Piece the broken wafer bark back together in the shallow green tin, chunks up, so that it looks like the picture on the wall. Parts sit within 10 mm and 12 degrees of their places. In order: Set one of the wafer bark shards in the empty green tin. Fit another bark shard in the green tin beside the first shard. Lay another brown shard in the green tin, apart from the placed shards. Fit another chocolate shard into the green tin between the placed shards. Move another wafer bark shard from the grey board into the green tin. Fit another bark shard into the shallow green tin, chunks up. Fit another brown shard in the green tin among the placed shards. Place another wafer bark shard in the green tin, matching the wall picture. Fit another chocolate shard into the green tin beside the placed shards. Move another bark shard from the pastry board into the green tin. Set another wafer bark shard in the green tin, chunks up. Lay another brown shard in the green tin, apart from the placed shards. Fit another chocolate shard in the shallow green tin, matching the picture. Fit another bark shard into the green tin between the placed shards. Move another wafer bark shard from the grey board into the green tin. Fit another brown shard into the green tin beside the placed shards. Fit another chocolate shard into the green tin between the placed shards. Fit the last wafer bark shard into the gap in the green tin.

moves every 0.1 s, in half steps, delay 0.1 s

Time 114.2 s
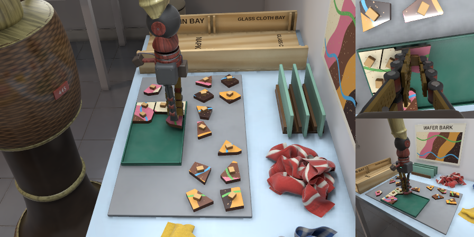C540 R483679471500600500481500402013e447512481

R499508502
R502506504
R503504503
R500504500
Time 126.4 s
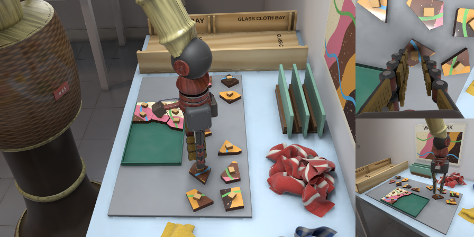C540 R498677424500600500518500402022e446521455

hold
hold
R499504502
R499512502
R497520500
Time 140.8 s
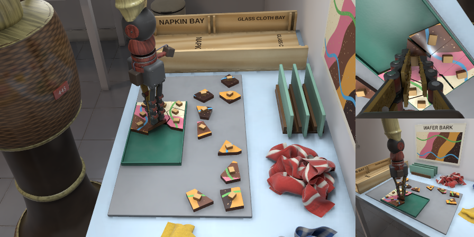C540 R469679471500600500430500571013e442509479

R497500500
R497504500
R497506500
R497508500
R496506502
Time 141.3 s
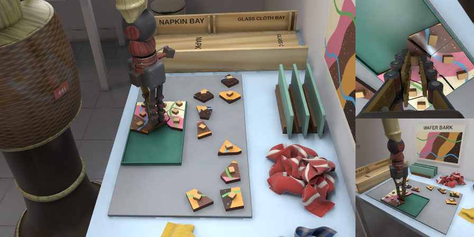C540 R469680471500600501430500571013e443510478

R496504502
R497502500498500499500
R498504499
hold
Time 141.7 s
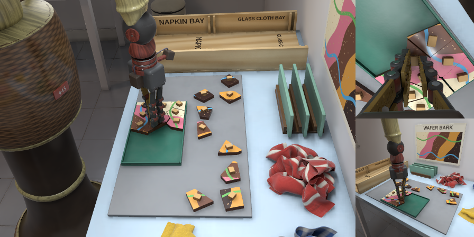C540 R468682471500600500430500571013e443511478

hold
hold
R497496500500500500509
hold
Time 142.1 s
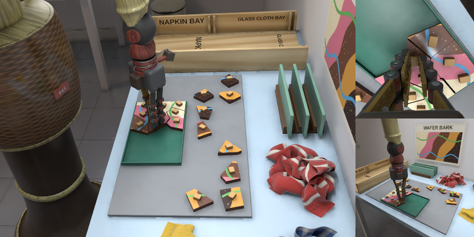C540 R469682471500600500430500571013e444511478

hold
hold
hold
hold
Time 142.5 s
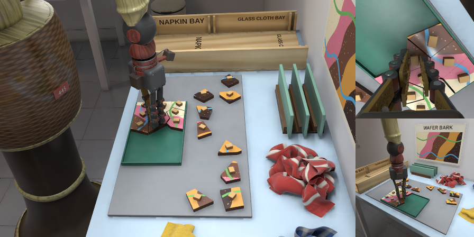C540 R469682471500600500430500571020e444511479

R497496497
R497484497
R498470499500498500500
R506462500500488500500
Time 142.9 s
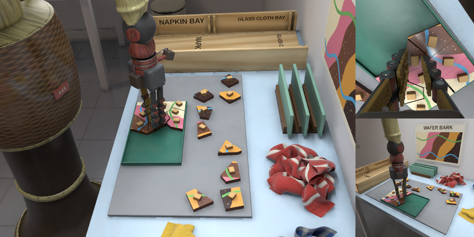C540 R469681471500600500430500571022e443511478

R513466498500476500500
R528480492500458500500
R540492487500440500500
R552498486502424501500
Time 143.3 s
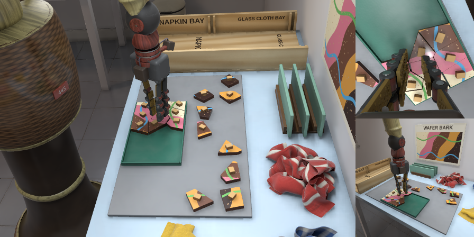C540 R473675470500600500416501554022e441506480

R558496485500414500500
R560496486500410500500
R558496485498408499500
R558496485500408500500
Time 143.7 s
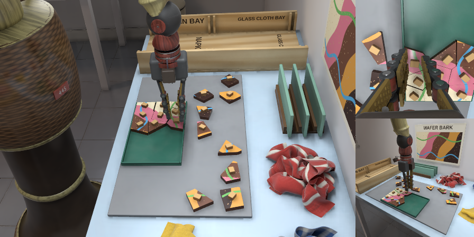C540 R485676467500600500400500497022e445509479

R558496485500410500500
R556496485500418500500
R545498488498430499500
R533502492500448497500
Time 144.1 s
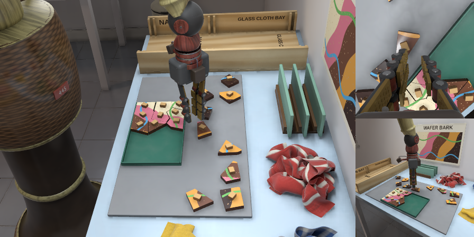C540 R498676464499600500423499436022e450514478

R521504494500464497500
R510506495500480500500
R504502498500490500500
R500500500
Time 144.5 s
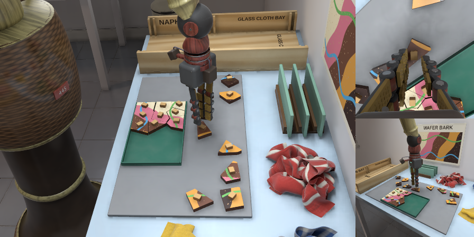C540 R502677464500600500435500424022e451516478

hold
R496498499
hold
hold
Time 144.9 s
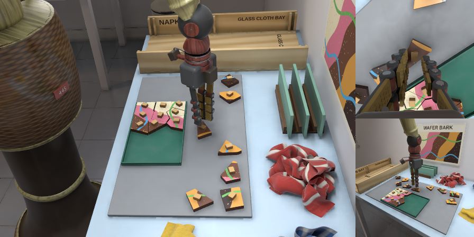C540 R502677464500600500436500423022e452517478

hold
R497504500500502500500
R497514500500504500500
R497520500
R498520499
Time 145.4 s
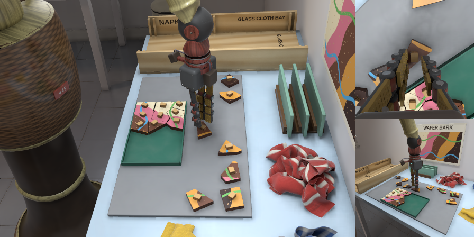C540 R502680464499600500435500424022e452518478

R498516499
R496512499
hold
hold
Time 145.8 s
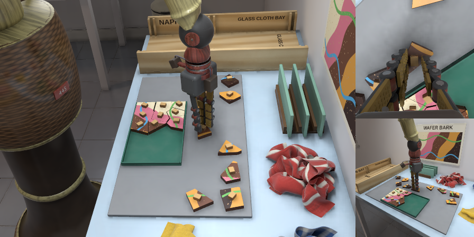C540 R502684464500600500435500424022e454521477

R497496500501500498489
hold
hold
hold
